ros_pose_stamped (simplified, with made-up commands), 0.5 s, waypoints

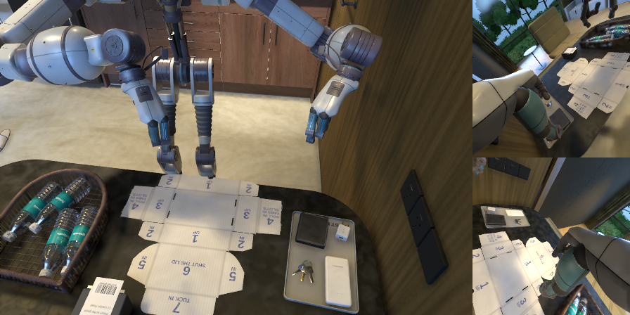R 603 82 320, 0 -1 -100, 87 50 0, 47, tips 22 10 153, 22 100 150, 8 54 93. L 530 518 307, 2 -5 -100, -87 49 -4, 45, tips 21 -10 153, 23 -97 144, 8 -54 93. Base. Camera 1261 335 910, -72 -5 -70, -7 100 0
right_pose: {position: {x: 0.6029, y: 0.0819, z: 0.3199}, orientation: {x: 0.500, y: 0.866, z: -0.004, w: 0.005}}
right_gripper: {position: 0.0468}
right_thumb: {thumb_x: 0.0216, thumb_y: 0.0102, thumb_z: 0.1531}
right_index: {index_x: 0.0218, index_y: 0.1003, index_z: 0.1502}
right_middle: {middle_x: 0.0085, middle_y: 0.0544, middle_z: 0.0930}
left_pose: {position: {x: 0.5304, y: 0.5183, z: 0.3072}, orientation: {x: 0.507, y: -0.862, z: 0.025, w: 0.002}}
left_gripper: {position: 0.0448}
left_thumb: {thumb_x: 0.0210, thumb_y: -0.0103, thumb_z: 0.1529}
left_index: {index_x: 0.0226, index_y: -0.0967, index_z: 0.1440}
left_middle: {middle_x: 0.0083, middle_y: -0.0543, middle_z: 0.0928}
base: {forward: 0.0000, left: 0.0000, turn_left: 0.000}

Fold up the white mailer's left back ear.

right_pose: {position: {x: 0.6071, y: 0.0921, z: 0.2299}, orientation: {x: 0.321, y: 0.947, z: -0.002, w: 0.002}}
right_gripper: {position: 0.0305}
right_thumb: {thumb_x: 0.0226, thumb_y: 0.0194, thumb_z: 0.1408}
right_index: {index_x: 0.0232, index_y: 0.0944, index_z: 0.1381}
right_middle: {middle_x: 0.0085, middle_y: 0.0534, middle_z: 0.0930}
left_pose: {position: {x: 0.6008, y: 0.4443, z: 0.2290}, orientation: {x: 0.336, y: -0.941, z: 0.044, w: -0.001}}
left_gripper: {position: 0.0347}
left_thumb: {thumb_x: 0.0233, thumb_y: -0.0206, thumb_z: 0.1392}
left_index: {index_x: 0.0236, index_y: -0.0939, index_z: 0.1372}
left_middle: {middle_x: 0.0083, middle_y: -0.0543, middle_z: 0.0927}
base: {forward: 0.0001, left: 0.0004, turn_left: 0.000}
